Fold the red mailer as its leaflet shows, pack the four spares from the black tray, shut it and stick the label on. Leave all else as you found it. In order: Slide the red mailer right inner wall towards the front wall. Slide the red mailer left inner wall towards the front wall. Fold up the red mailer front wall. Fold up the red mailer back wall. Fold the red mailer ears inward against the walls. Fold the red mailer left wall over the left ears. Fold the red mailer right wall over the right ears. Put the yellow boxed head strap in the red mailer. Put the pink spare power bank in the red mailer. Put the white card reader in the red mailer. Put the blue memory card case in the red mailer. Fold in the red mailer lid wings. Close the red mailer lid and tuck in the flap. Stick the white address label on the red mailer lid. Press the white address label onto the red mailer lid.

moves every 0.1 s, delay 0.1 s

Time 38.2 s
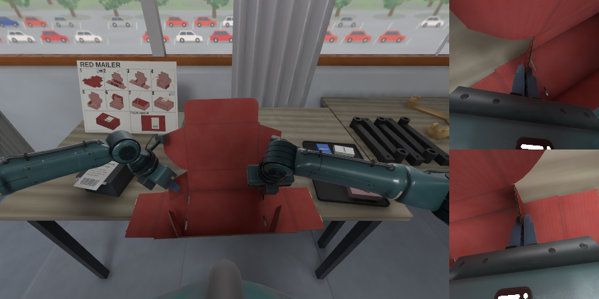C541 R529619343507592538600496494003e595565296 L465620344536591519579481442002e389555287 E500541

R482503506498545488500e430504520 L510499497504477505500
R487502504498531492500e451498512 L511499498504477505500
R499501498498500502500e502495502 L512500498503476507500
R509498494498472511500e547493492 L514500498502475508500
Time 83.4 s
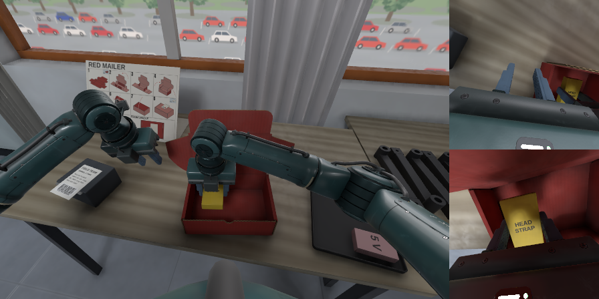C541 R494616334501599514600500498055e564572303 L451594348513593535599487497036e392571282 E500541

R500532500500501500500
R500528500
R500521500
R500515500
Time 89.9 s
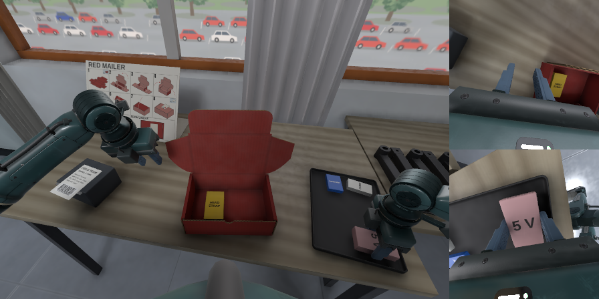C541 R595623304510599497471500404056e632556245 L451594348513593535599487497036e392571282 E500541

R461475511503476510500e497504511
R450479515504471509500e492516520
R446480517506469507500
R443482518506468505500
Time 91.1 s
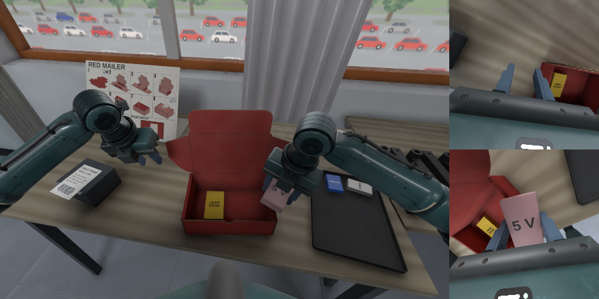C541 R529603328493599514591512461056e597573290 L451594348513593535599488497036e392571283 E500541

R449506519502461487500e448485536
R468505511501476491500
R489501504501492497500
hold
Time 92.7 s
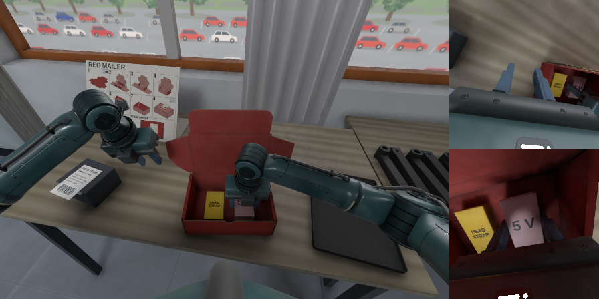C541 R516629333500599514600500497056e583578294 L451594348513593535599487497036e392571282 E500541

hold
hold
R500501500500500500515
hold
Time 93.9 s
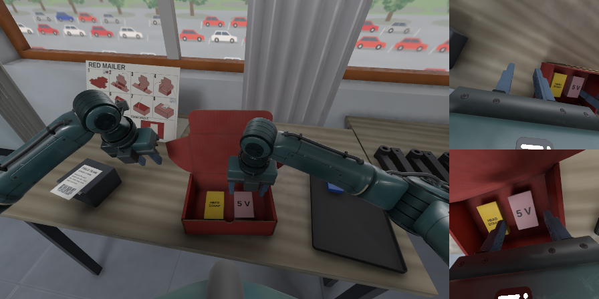C541 R518609333498599515599503490071e585572297 L451594348513593535599487497036e392571283 E500541

R551483500500526506500
R560489500499529506500
R565493502498530505500
R566497504497532503500
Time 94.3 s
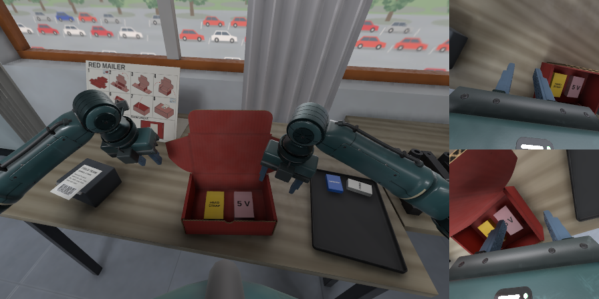C541 R543601333496599517585512448071e605570286 L451594348513593535599487497036e392571282 E500541

R565501507497533502500
R565505510496535502500e527489475
R564508513495537501500
R563512516494540500500
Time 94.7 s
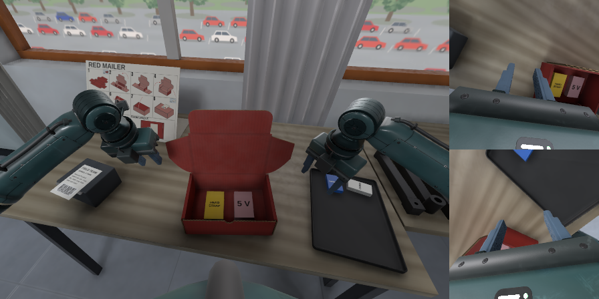C541 R570603337501599512548510413071e617566275 L451594348513593535599487497036e392571282 E500541

R561514519494543499500
R560515522494545497500
R560513522494545495500
R560509520495544494500
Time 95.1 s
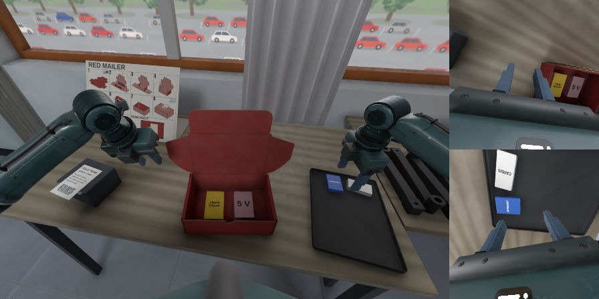C541 R596608345508600500485501401071e616566276 L451594348513593535599487497036e392571282 E500541

R547504515497534494500
R523501507499516496500
hold
hold
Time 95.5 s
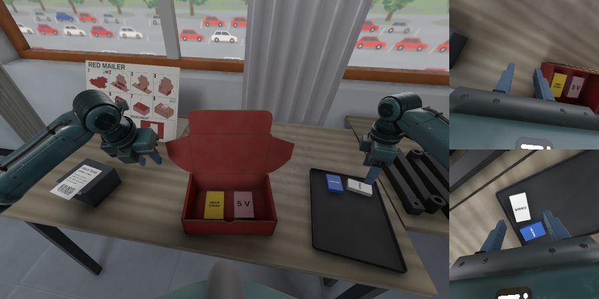C541 R609609349512599494456500410071e614565279 L451594348513593535599487497036e392571282 E500541

hold
hold
R503514501500500500497
R505527502
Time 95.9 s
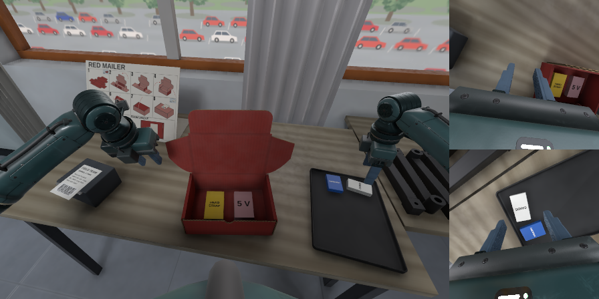C541 R609611349513599494456501410069e614565279 L451594348513593535599487497036e392571283 E500541

R506531502499501500497
R505527502e497505500
R503522501501500500497
R503518499
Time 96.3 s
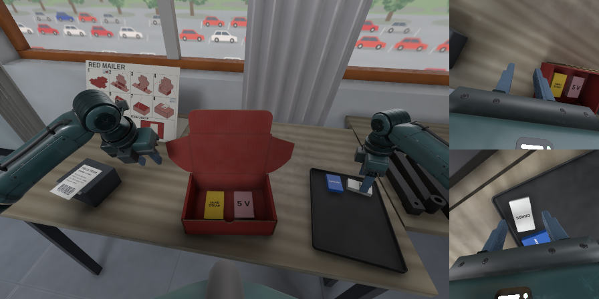C541 R611623350512599494455500411063e613568279 L451594348513593535599487497036e392571283 E500541

R503517499500500500497
R502515499
R501510500500500500497
hold
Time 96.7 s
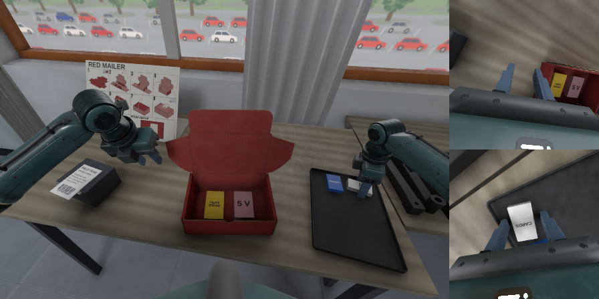C541 R612629349512599494455500411057e612570278 L451594348513593535599487497036e392571283 E500541

hold
R499500500500500500497
hold
R500500500500500500497
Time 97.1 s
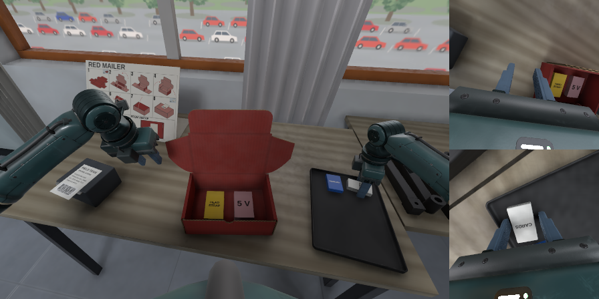C541 R612629349512599494455500411054e612570278 L451594348513593535599487497036e392571283 E500541

R500500500
R500500500500500500497
hold
R500500500500500500497
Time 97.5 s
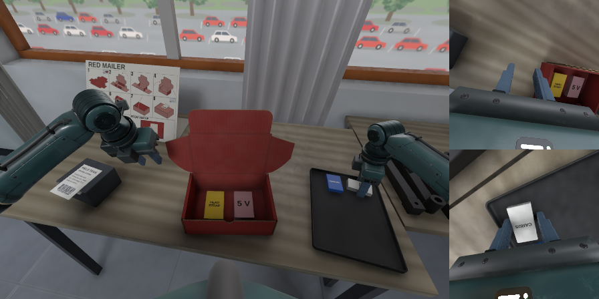C541 R612629349512599494455500411048e612570278 L451594348513593535599487497036e392571283 E500541

hold
R500500500500500500497
hold
R500500500500500500497
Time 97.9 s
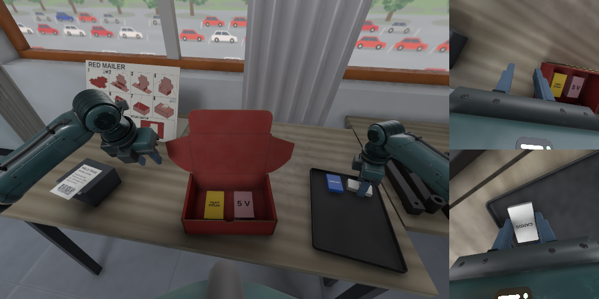C541 R612629349512599494455500411042e612570278 L451594348513593535599487497036e392571283 E500541

hold
R500500500500500500497
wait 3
R498485499501496501500
R492471497503490503500
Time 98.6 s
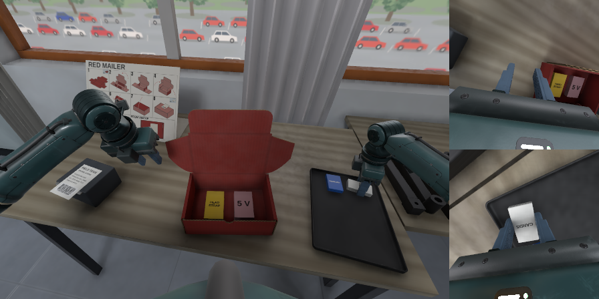C541 R612629349512599494456500410040e612570278 L451594348513593535599487497036e392571283 E500541

R476468492505480505500
R458476486506471506500
R447479483506467505500
R442480482506468503500e507496491
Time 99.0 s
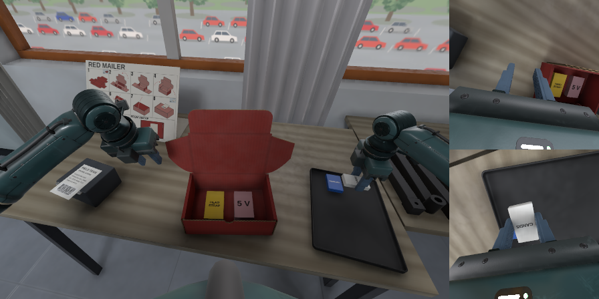C541 R596615344505600506493506400040e619568271 L451594348513593535599487497036e392571283 E500541

R440482484505470502500
R439484485505471501500
R438486486504471500500
R438487487504472499500
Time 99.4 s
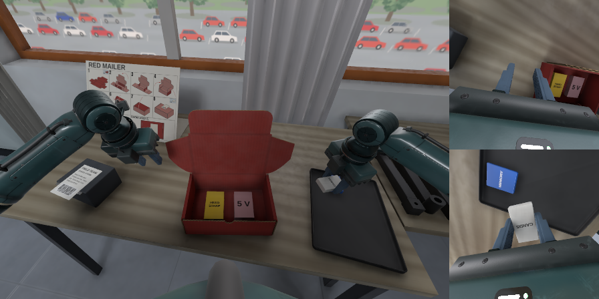C541 R571609338499599514536513407040e617569273 L451594348513593535599487497036e392571282 E500541

R438488489504472498500
R437490491504472498500
R437492493503473497500e470504530
R436494494503473496500
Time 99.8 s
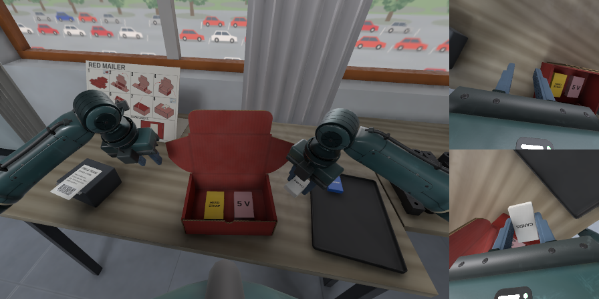C541 R548605334496598518566516427040e610571280 L451594348513593535599488497036e392571282 E500541

R436496497502472496500
R437498499501472495500
R437501501500473494500
R436503501499473494500
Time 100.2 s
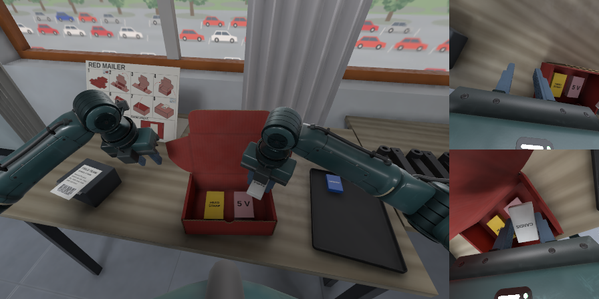C541 R521604333496598519591511460040e592572294 L451594348513593535599488497036e392571282 E500541

R436505501498473493500
R441505500497475493500
R462503500498484495500
hold
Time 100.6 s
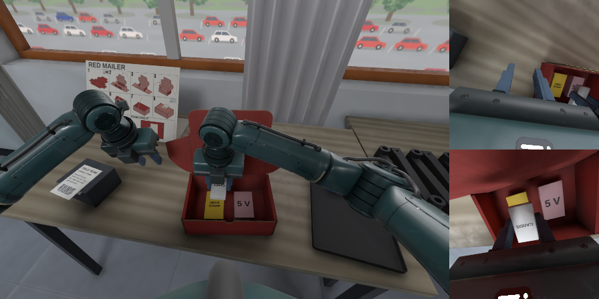C541 R495606334501599514600500497040e564568305 L451594348513593535599487497036e392571282 E500541

hold
R501500500
R500503500
R500516500e503504498
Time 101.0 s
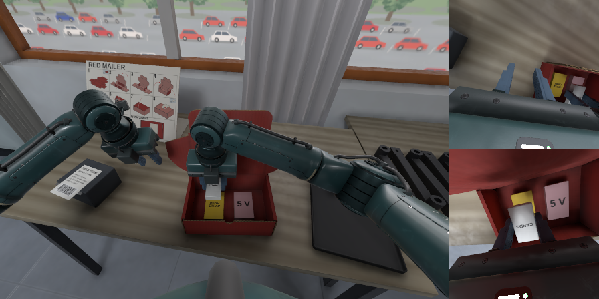C541 R495606334501599514600500497040e564568305 L451594348513593535599487497036e392571282 E500541

R500529501
R500535501
R500533500
R501526500
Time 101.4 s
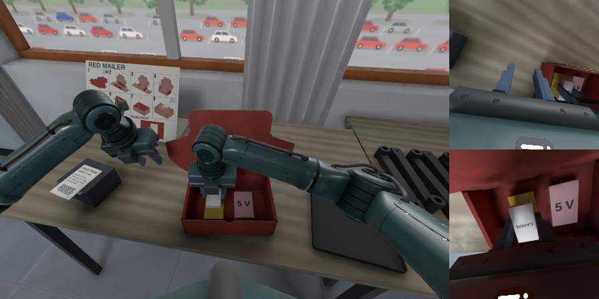C541 R495617334501599514600500497040e564572303 L451594348513593535599487497036e392571282 E500541

R500517500
R500508500
hold
hold
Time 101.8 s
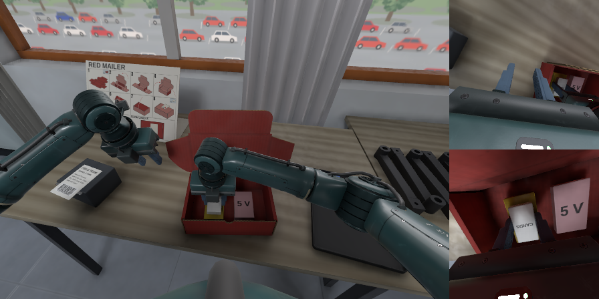C541 R495624334501599514600500497040e564575301 L451594348513593535599487497036e392571282 E500541

hold
R500500500500500500515
hold
hold
hold
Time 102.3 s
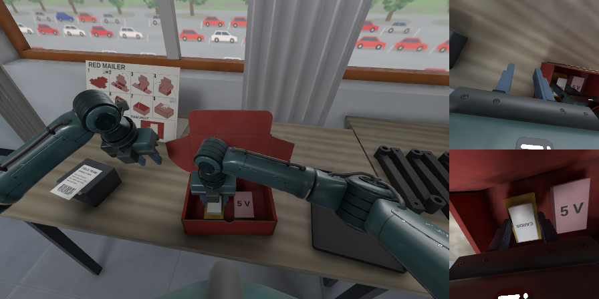C541 R495624334500599514600500497054e564575301 L451594348513593535599487497036e392571282 E500541

hold
hold
R500487500
R500463500
R508453500501501500515
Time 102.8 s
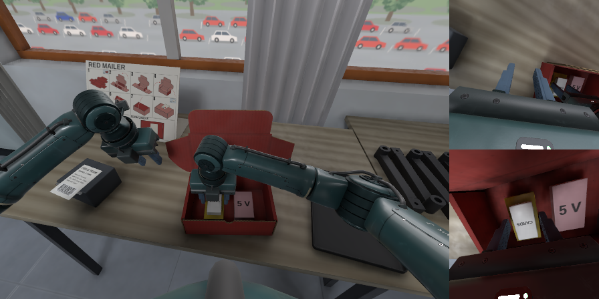C541 R495617334500599514600500497055e564573302 L451594348513593535599487497036e392571282 E500541

R524464501502502500500e522486504
R541481502502504500500e538492497
R554490502502504501500e550495490
R561494503502504501500
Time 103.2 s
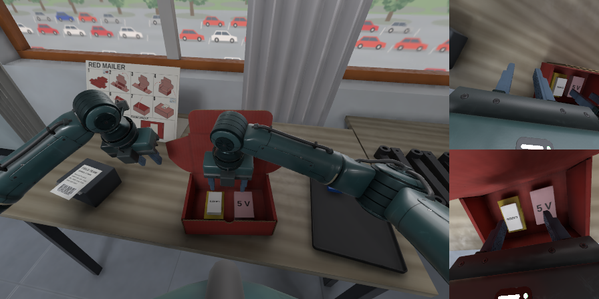C541 R510606335500598517600501492070e579569301 L451594348513593535599487497036e392571282 E500541

R563496503501503500500
R563496504500503499500
R562497505500503500500
R562499507500504500500
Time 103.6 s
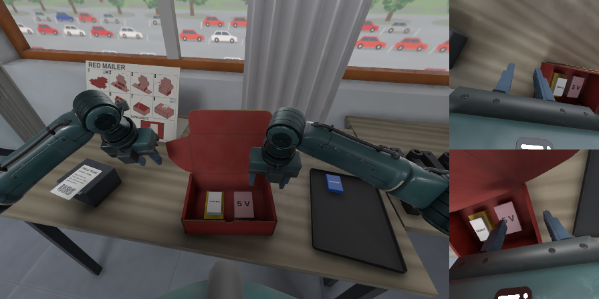C541 R536605336501598518599501488070e600567291 L451594348513593535599487497036e392571282 E500541

R562500509500504500500
R560501512500503500500
R560503515499504499500e527487477
R559506518498504499500e521488481
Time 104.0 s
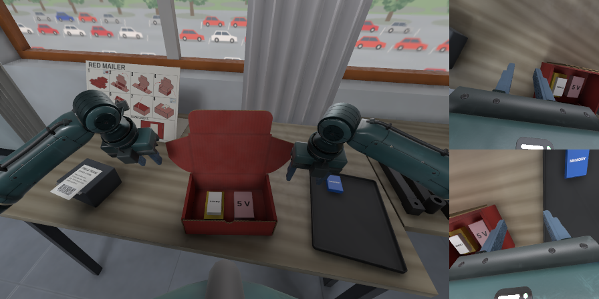C541 R562605340502598517598501483070e615562280 L451594348513593535599487497036e392571282 E500541

R559507522498504499500e515490486
R558509524498504500500
R558509524498504500500
R545507518499504499500
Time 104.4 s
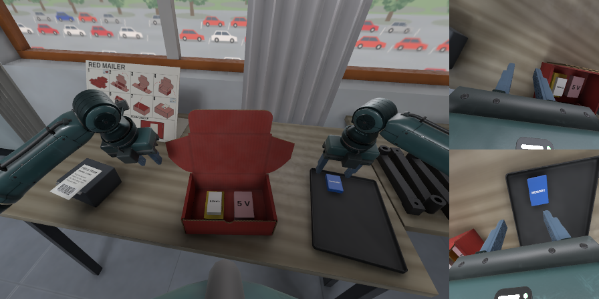C541 R587608350502599514597501477070e619559275 L451594348513593535599487497036e392571283 E500541

R521503509500502499500
hold
R499500500
hold
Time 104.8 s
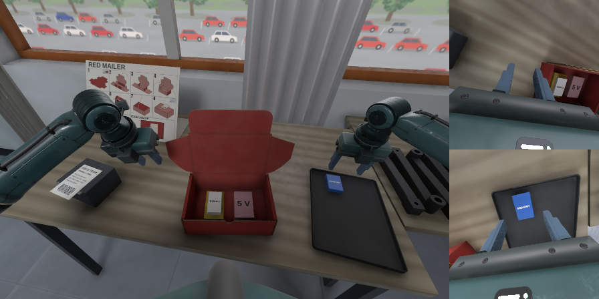C541 R592609352503599514597500475070e619559275 L451594348513593535599487497036e392571283 E500541

hold
hold
R499500500
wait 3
R500514502500500500497
R500527503500501500500
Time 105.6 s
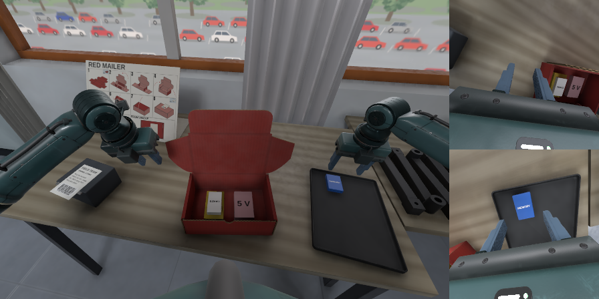C541 R592609352503599514597500475069e619559276 L451594348513593535599487497036e392571283 E500541

R501532503500501500497
R501527504
R500523503
R501519502
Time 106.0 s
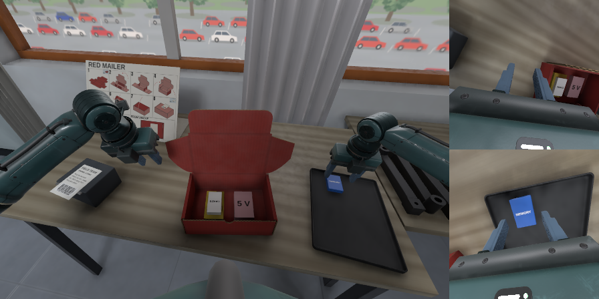C541 R592622354503599513597500474064e617564276 L451594348513593535599487497036e392571283 E500541

R501517502
R500515502
R500509502
R501503501
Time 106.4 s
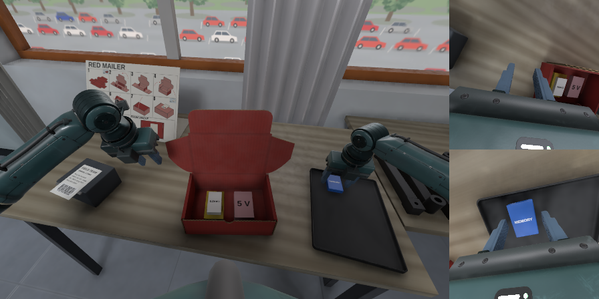C541 R593629354503599513597500474064e615566277 L451594348513593535599487497036e392571282 E500541

hold
R500500500500500500497
hold
R500500500500500500497
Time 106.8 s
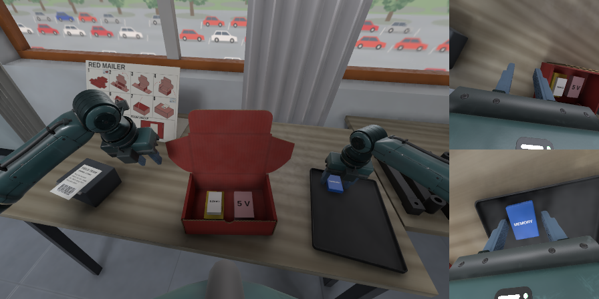C541 R593629354503599514597500474061e615566277 L451594348513593535599487497036e392571283 E500541

R500500500500500500497
hold
R500500500500500500497
hold
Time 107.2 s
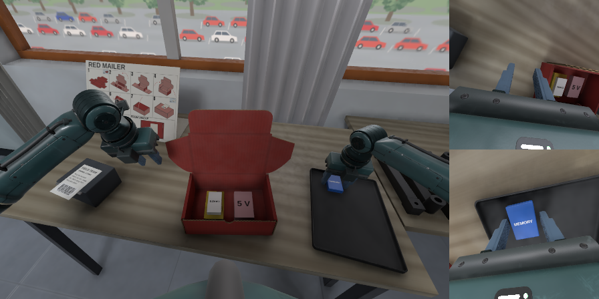C541 R593629354503599514597500474055e615566277 L451594348513593535599487497036e392571283 E500541

R500500500500500500497
hold
R500500500500500500497
hold
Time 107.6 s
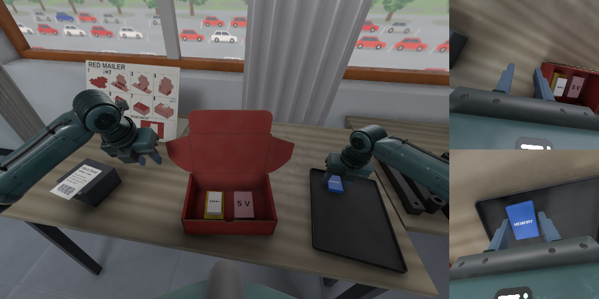C541 R593629354503599514597500474049e615566277 L451594348513593535599487497036e392571283 E500541

R500500500500500500497
hold
R500500500500500500497
hold
R500500500500500500497
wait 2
R497485498500498500500
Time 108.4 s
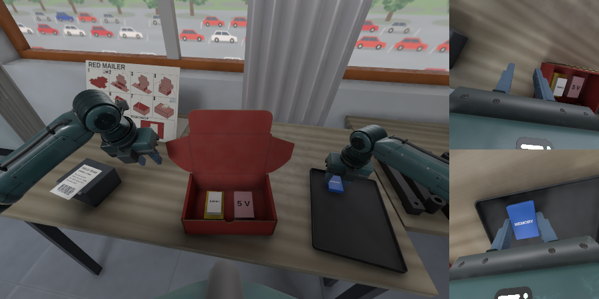C541 R593629354503599514597500474045e615566277 L451594348513593535599487497036e392571283 E500541

R491471495500496500500
R475468488499494501500e506488499
R458476479499493501500
R448479474499493501500
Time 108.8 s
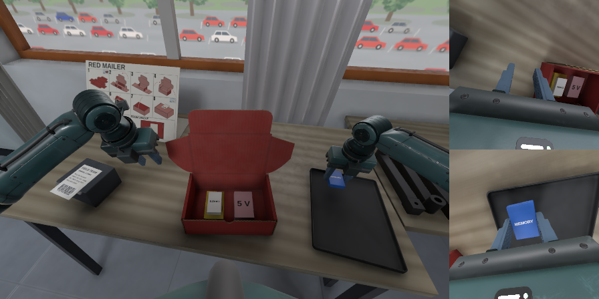C541 R585619351502599513598501481045e617563276 L451594348513593535599487497036e392571283 E500541

R444479473499494501500
R442479475499494501500
R440479477499495500500
R440479481499495500500
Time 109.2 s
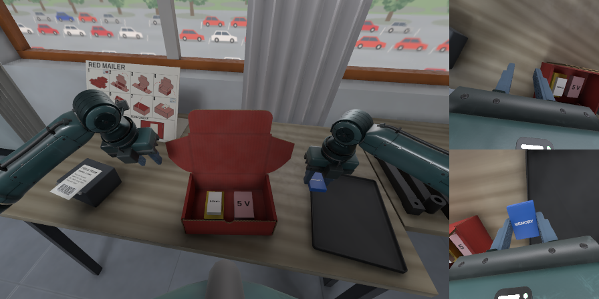C541 R562610340500599513599501490045e613564281 L451594348513593535599487497036e392571283 E500541

R438481485500495500500e470502529
R436487490500496500500
R435493493500497500500
R435502495500498500500
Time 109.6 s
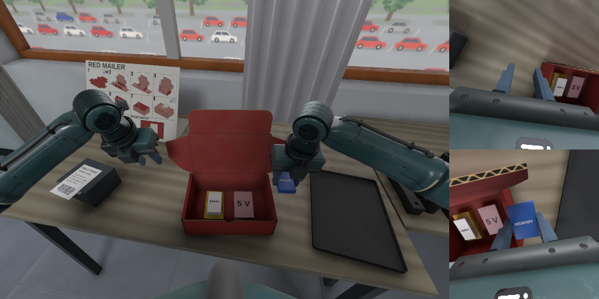C541 R535603335500599513600501496045e597566294 L451594348513593535599488497036e392571283 E500541

R440509495
R462508497501500500500
R486503499
hold
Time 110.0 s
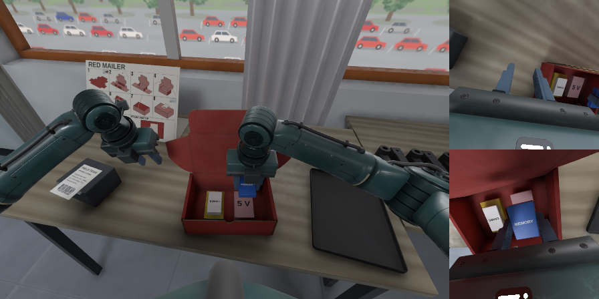C541 R515606333501599514600500497045e583568300 L451594348513593535599487497036e392571283 E500541

hold
hold
hold
hold
hold
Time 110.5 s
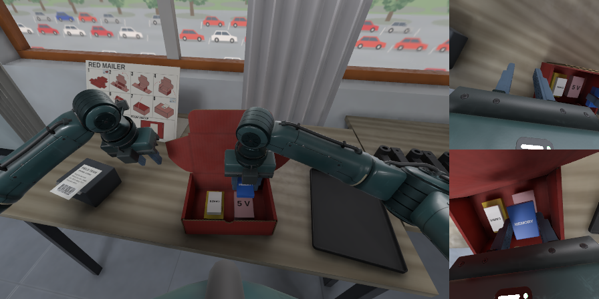C541 R515605333500599514600500497045e583568300 L451594348513593535599487497036e392571283 E500541

hold
R501515500
R502531500
R502538500
R500534500e501510494
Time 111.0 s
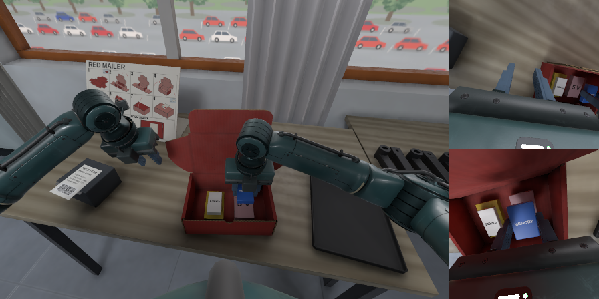C541 R516614333500599514600500497045e584571298 L451594348513593535599487497036e392571283 E500541

R500526500
R500517500
R500508500
hold
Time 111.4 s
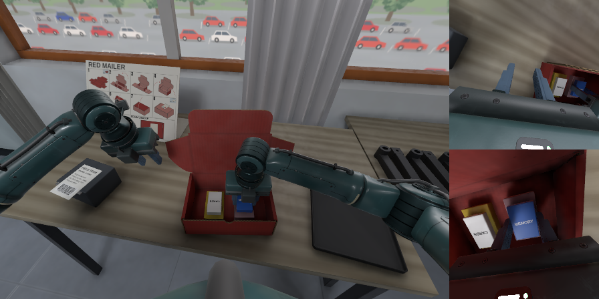C541 R516624333500599514600500497045e584575296 L451594348513593535599487497036e392571283 E500541

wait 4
R499499500
hold
hold
hold
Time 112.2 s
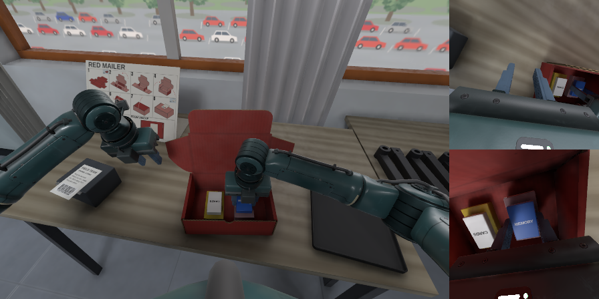C541 R516624333500599514600500497045e584575296 L451594348513593535599487497036e392571283 E500541

R500500500500500500515 L503495502504517498504
R500496500 L506489504508534496500
R500476500 L506486505509541495500
R500455500499502501490 L506486506509542495500
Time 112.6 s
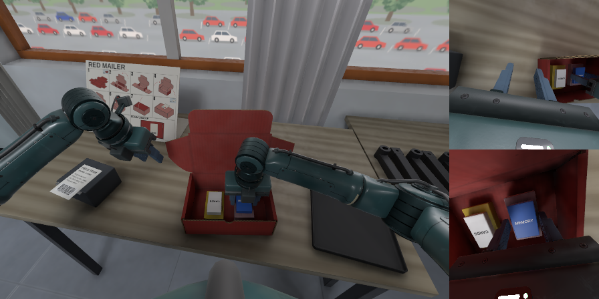C541 R516620333500599514600500497060e584574297 L453591350530589534590485459040e389569280 E500541

R503447499494510509500 L507486507510542495500
R507451497488519518500 L507486506511542495500
R517455496484524526500 L508487506510542495500
R526456494482525530500 L508486507510543495500
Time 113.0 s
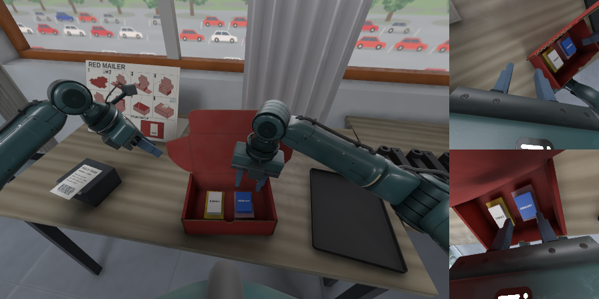C541 R518601332484599505596516478044e588570297 L455586352552583523555488417040e388568280 E500541

R534457497480524531500e544501470 L509486506511543495500
R537458501477522531500 L509487505511540495500
R534461509475520531500 L506492503507525497500
R528465515474519531500
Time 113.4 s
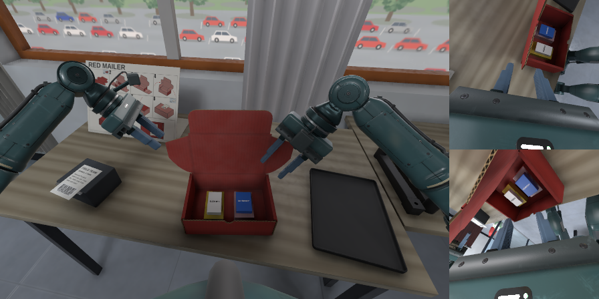C541 R533581332438577488564542436044e606571284 L459580354564577499498500400040e397566291 E500541

R520470520473518531500
R514474523473518530500 L499500500500500500500
R509477524472518529500
R506480525472518529500
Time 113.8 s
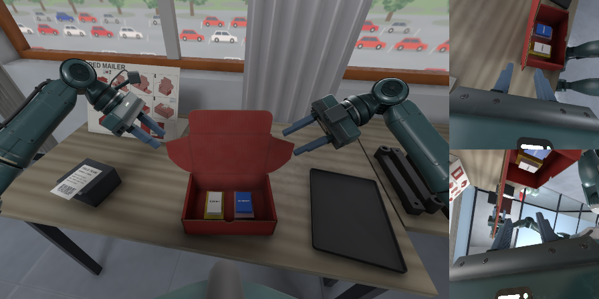C541 R539569341408537486526531408044e606576280 L459580354564576498496500400040e397566291 E500541

R504482525472518529500
R502485523474518526500
R501491515483512516500
R500497505494504506500
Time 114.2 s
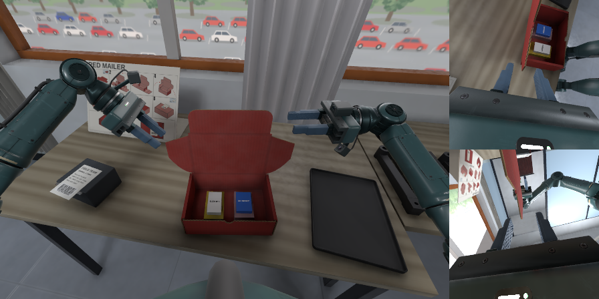C541 R540563350400501503497501400044e603583277 L459580354564577498496500400040e397566291 E500541

R500499501
hold
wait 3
L499500500
hold
